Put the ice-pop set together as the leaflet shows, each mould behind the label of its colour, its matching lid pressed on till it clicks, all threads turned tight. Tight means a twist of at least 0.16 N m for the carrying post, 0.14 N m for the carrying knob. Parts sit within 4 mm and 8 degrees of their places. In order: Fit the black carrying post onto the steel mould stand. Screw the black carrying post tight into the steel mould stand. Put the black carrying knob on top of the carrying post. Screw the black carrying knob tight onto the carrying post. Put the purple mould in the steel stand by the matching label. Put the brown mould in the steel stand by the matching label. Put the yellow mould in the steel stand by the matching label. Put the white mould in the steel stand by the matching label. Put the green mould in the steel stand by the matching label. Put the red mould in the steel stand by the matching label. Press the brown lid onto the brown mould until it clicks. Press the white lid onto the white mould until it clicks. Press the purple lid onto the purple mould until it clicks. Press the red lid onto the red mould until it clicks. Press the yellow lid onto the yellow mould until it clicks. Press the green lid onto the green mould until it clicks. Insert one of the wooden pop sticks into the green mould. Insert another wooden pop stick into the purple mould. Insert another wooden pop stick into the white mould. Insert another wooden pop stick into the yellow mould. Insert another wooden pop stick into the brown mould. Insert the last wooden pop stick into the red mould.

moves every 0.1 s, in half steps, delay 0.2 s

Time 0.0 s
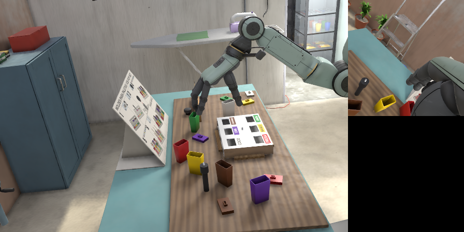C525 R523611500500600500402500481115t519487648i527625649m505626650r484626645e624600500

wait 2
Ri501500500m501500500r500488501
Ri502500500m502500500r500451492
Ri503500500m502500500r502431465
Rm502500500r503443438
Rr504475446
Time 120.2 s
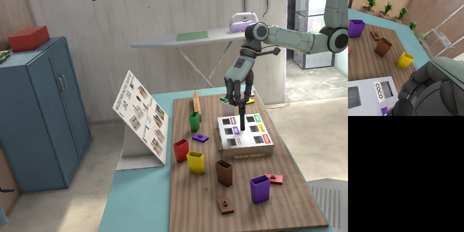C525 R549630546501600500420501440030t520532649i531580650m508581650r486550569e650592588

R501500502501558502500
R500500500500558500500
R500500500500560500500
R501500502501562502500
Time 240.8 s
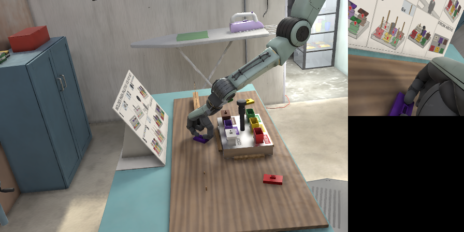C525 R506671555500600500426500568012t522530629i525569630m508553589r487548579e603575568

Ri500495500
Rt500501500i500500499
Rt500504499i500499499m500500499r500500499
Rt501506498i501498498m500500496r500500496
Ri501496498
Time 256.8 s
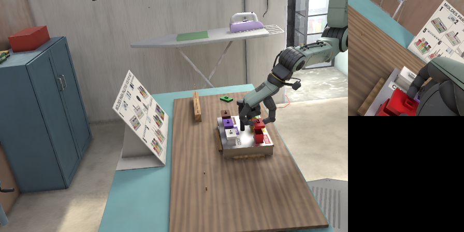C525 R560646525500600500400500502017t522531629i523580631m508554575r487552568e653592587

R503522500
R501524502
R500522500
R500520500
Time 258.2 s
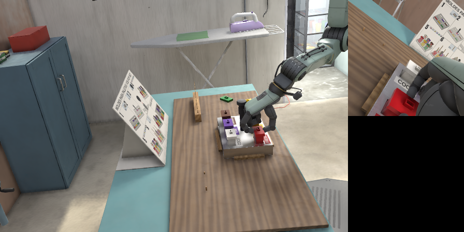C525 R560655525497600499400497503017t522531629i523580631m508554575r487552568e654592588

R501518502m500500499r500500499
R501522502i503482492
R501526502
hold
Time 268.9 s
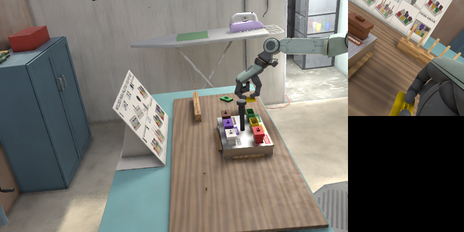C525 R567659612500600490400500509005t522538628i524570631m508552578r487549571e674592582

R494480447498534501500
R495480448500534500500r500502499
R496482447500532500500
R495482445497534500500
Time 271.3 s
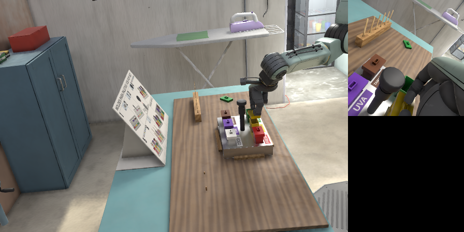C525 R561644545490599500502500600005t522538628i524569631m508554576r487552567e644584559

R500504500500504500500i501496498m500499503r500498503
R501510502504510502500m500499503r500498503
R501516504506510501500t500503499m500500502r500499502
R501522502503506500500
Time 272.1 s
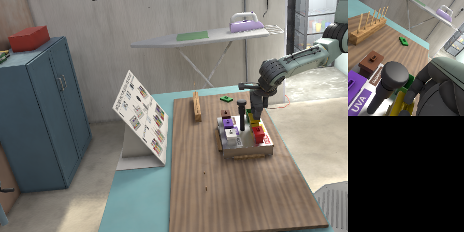C525 R561649546489599503508498600006t523537629i525569631m508553580r487550571e642583558

R500510500
R500508500
R500506500
Rt500503499
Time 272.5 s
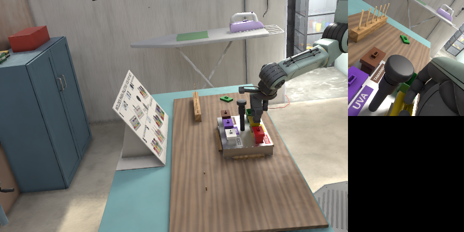C525 R561652546489599503508498600005t523537629i525569631m508553580r487550571e642583557

Rt500504499i501495498m500500499
Ri501494497m500500498r500501499
Rt500505498m500500497r500501498
R500506500t500507498i501492496
R500508500m500501498r500501498
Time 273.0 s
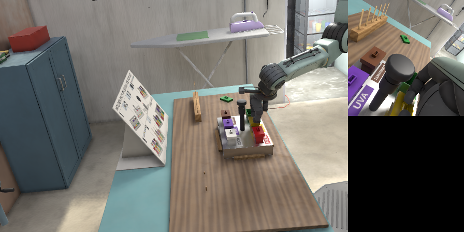C525 R561652546489599503508498600005t523537629i525569631m508553579r487550571e642583557

R502510499t501507498
R502516499
R501520502
R501522502
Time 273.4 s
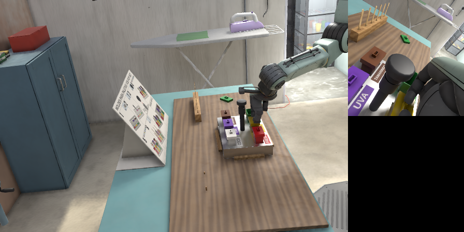C525 R561652546489599503508498600005t522537628i524569631m508554576r487552568e642583557

R501524502
hold
R501522502
hold
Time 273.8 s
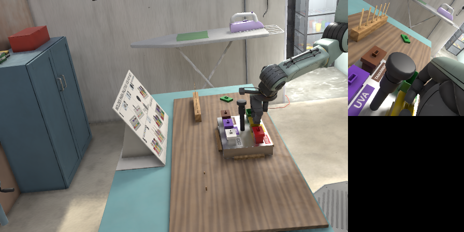C525 R561653546488599503508498600005t523538627i524570630m508554576r487552568e642583557

hold
R504510502
R502498503
R501482502i501493498
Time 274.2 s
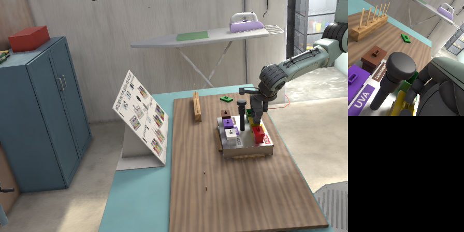C525 R561653546488599502508499600005t523538627i524569630m508554576r487552568e642583557

R500468500t500506498
R500464500t500505498i501496498
R501470502t500503498i501497498m500499501
R500484500m500499502r500499502
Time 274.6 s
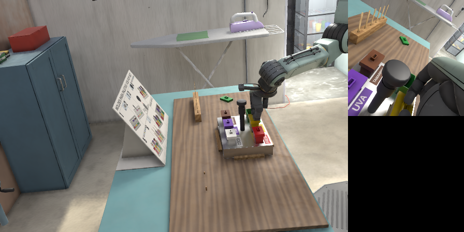C525 R561648546489599503508498600005t522537629i524569631m508554576r487552568e643583558

Rm500499503
R500500500m500500503r500499503
hold
R500502500
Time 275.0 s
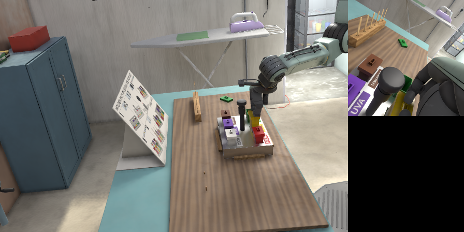C525 R561645546489599503508498600005t522538628i525569631m508553579r487551570e643583558

R500518500
R500534500499502498500
R498536501
R498528501
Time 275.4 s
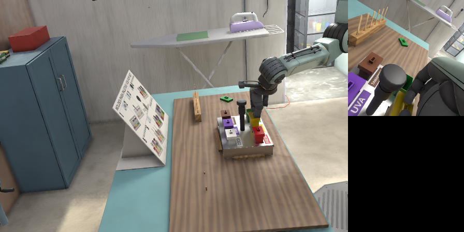C525 R562648546490599503508498600005t522538628i525569631m508553580r487550571e643583558

Rt500504499i500495498m500500499r500500499
R503504500t500503499i500496498
Ri501495498
Rt501504498m500500498r500501498
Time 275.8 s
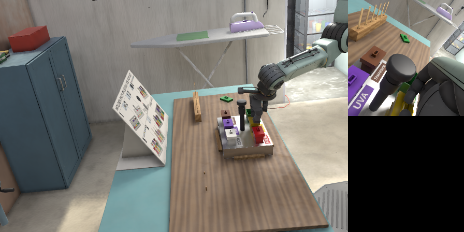C525 R561652546490599503509498600005t522538628i524570631m508553579r487550571e641583557

Rt501503499
Rt500501500i500498500m500501500r500499500
Rt499500500i499500500m500500501r500499501
Rt500499500i500501500
Rt500499500i500501500r500500501
Rt500498500i500502500
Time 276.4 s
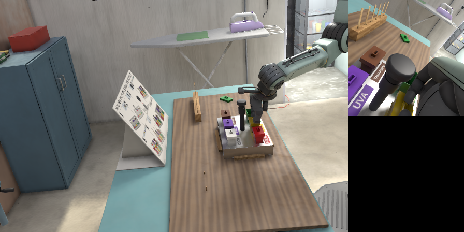C525 R561652546490599502509498600006t522537628i524570631m508554578r487550570e642583557

Rt500496500i499504500
Rt500492500i499510500m500499504r500499503
R500500500t500490502i498513500m500499506r500499506
R500484503t500492501i498511500m500500507r500499506
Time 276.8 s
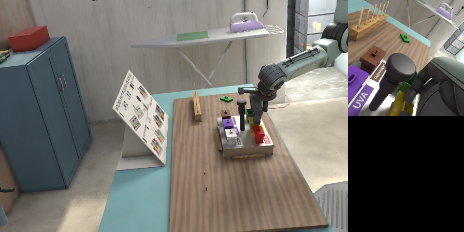C525 R561653546490599503509498600010t522534628i524573630m508553579r487550571e642583557

R499468511500498500500i499507500m500500506r500499505
R494470541500492497500t500504500i500499500m500500505r500499504
R487482574500486497500t500502499r500500502
R486496595499482498500t501504499i501495499m500500499r500501499
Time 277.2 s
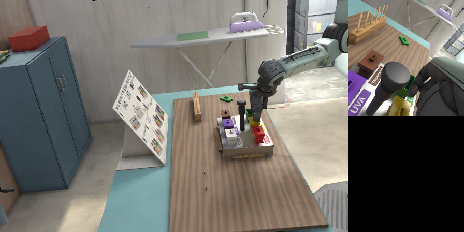C525 R561648548490600502507499600025t522525629i522586630m508553587r487548578e643583558

R485502601499480498500t500501500i500498500m500500501r500500501
R486504602502478499500t500499500r500500501
R486506602502478499500t500502500i500498500m499500500r500499500
R485510601502480499500t500501500i500499500m499500500r499500500
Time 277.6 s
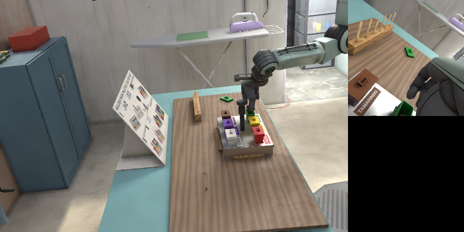C525 R558647569493600500493500600019t522529629i523581630m508552589r487548579e648587567

R485510601502480499500t499500500r500500501
R483512602502478499500t500502499i500498499m500500499r500500499
R485514601502478499500t500502500i500501500m501500500r501500500
R485516601502480499500
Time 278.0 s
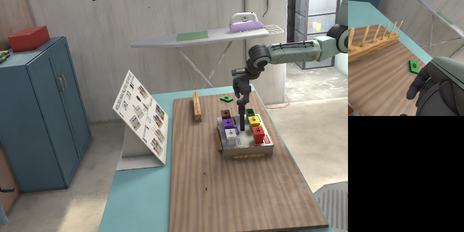C525 R555649591495600499477500597018t522530628i523580630m507552589r486548580e654589575

R484518599502480499500m500500501r500500501
R484522599502480499500
R484526599503480500500
R485530598503480500500
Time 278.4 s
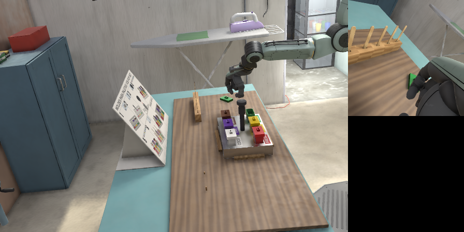C525 R552653613498600498462501592016t522532628i523581630m508552589r487548580e654589581

R486530595502480499500
R484528594503480500500
R487528587503482500500
R491528563503488500500
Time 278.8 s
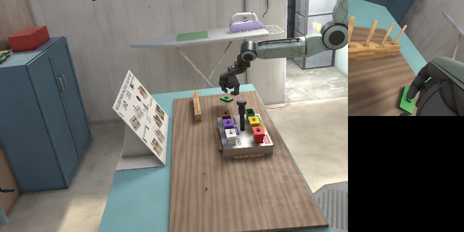C525 R549659635500600498448501585016t522532628i523581630m508552590r487548580e651588587

R494524538503494500500
R497514515
R498504504
hold
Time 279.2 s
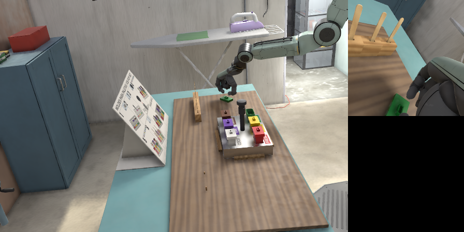C525 R547665647501600500441501581016t522532628i523581630m508552590r487548580e645586593

hold
R500516500500498500500t500501500i500499500
R500528500t500505500i500495500
R500528500
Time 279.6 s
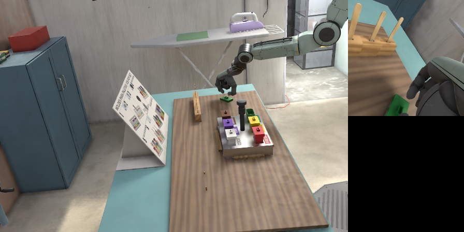C525 R547666647500600500441500581016t522532628i523581630m508552590r487548580e645586593

R500520500i501495500
R500512500i501495500
Rt500501500
Rt500496500i500496501
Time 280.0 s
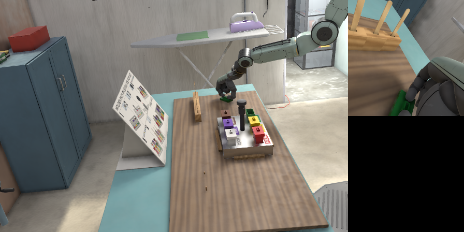C525 R547671647500600500441500580008t522537629i524576630m508552590r487548580e643585594

Ri500496501
Ri500496501
Rt500499500i500496501
Ri500496501
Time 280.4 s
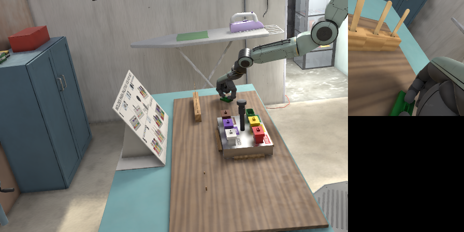C525 R547671647500600500441500580009t522533629i524570630m508552590r487548580e643585594

Ri500501500
Rt500503499i500499499m500500499r500500499
R503504498500498500500t500505498i500497498m500500496r500500496
R502504499t501506498i501496498
Ri501496498m500500496r500500496
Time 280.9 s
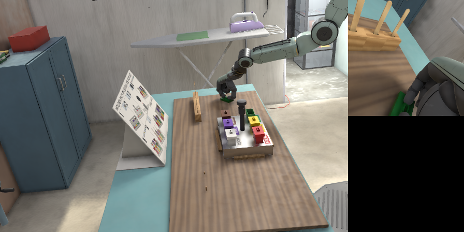C525 R547671647500600500440500580007t522534628i525568630m508552589r487548579e643585594

Ri501494498m500500496r500500497
Rt500503499m500500496r500500497
R502502499m500500496r500500497
R502486493499502498500m500500496r500501497
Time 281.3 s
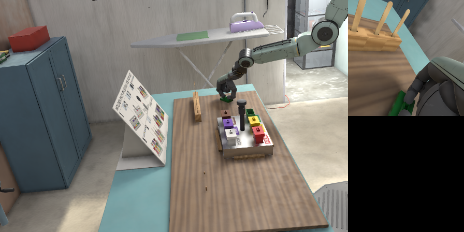C525 R547671647500600500440499580005t523537628i525569630m508552583r487548574e644585594

R505470483499504498500m500500496r500501497
R508458455500510500500
R513456426500518500500t499503498m500501497r500501497
R517456408500522500500
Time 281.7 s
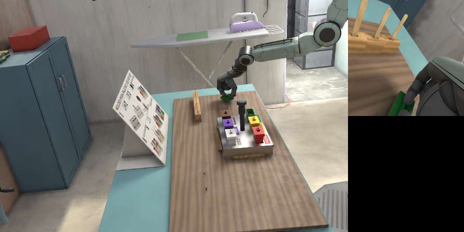C525 R547666644500600500442500581005t523537629i524568631m508553578r487549570e645586593

R516456404499522498500
R516460404499522498500m500501500r499502499
R516462404499524498500
R519462401500524497500
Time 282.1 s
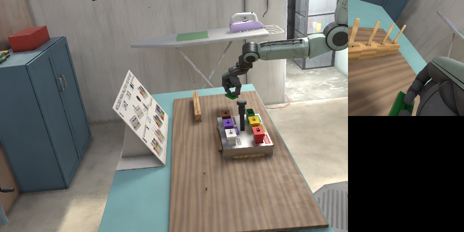C525 R551656624499600500456499590005t522537629i524568631m508554576r487550568e652589585

R518464400500524497500
R517468398498524497500
R515472396498524497500
R517478398498524497500
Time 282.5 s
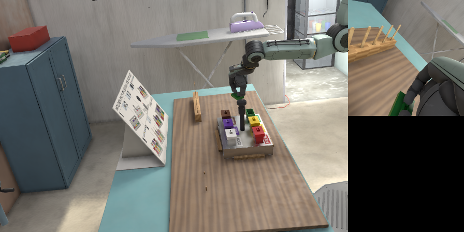C525 R555648603499600501473499596006t522537629i524568631m508554576r486552567e654589579

R518484397499524498500
R518486397499524498500
R516488404498522497500
R510498429498516497500
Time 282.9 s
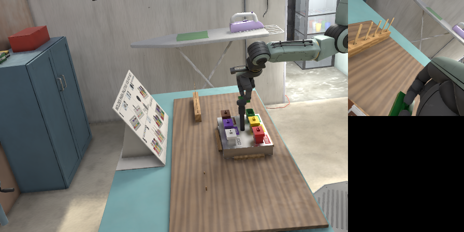C525 R559644581499600501491499600006t522537629i524568631m508554576r486552567e650588573

R507508457498510497500
R504508479497506500500
hold
hold
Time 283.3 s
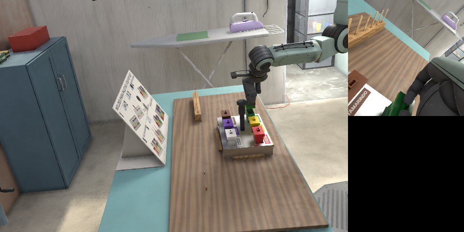C525 R561644567500600501502499600006t522537629i524568631m508554576r486552567e646586567

hold
R501506502503500500500
R504512505507500502500
R504520505i502493496
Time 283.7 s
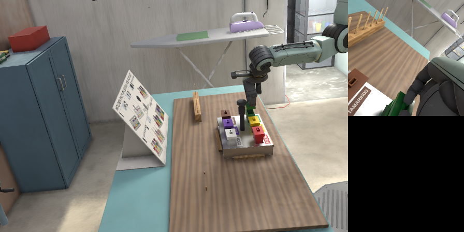C525 R561644567500600500502500600006t522537629i524568631m508554576r486552567e645586567

R502524503503500500500
R501522502
R500518500
R500516500
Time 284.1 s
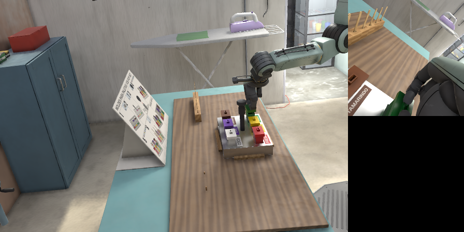C525 R562649568499600503502497600006t522537629i525568631m508554576r486552567e646586567

R500512500
R500508500
R500506500
R500504500
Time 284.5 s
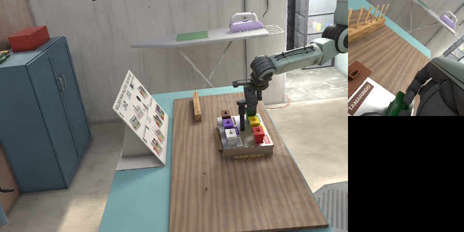C525 R562652568499600503502497600006t522537629i525568631m508554576r486552567e646586566

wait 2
R500506500t500503498i500492495
R500508500
R500512500
R500516500i502491496
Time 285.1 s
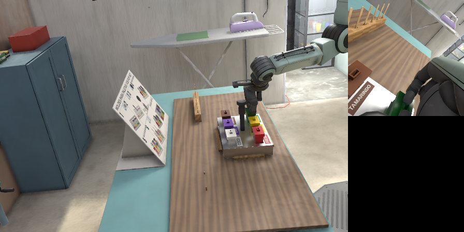C525 R562652568499600503502497600006t522537629i525569630m508554576r486552567e645586566

R501520502
R501520502
R501522502t501504498i501492497
hold
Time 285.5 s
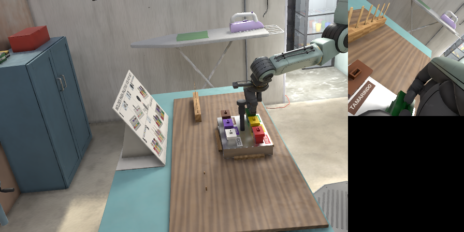C525 R562653567498600503502497600006t522537628i525569630m508554576r486552567e645586566

hold
R501508502
R501496502
R500480500i501492498
R500466500i501493497
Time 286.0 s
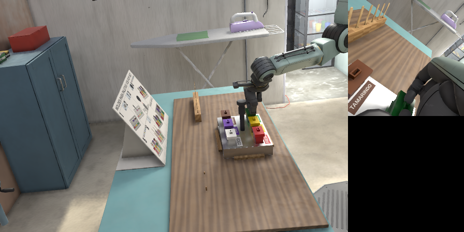C525 R562653567498600503502497600006t522537628i525569630m508554576r486552567e645586566

R501464502
R503470500500500500500
R500484500
Rt499503498
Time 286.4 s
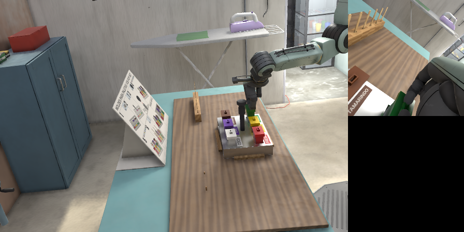C525 R562647568499600503502497600006t523537629i524569631m508554576r486552567e646586567

hold
hold
hold
R502518499501500502500
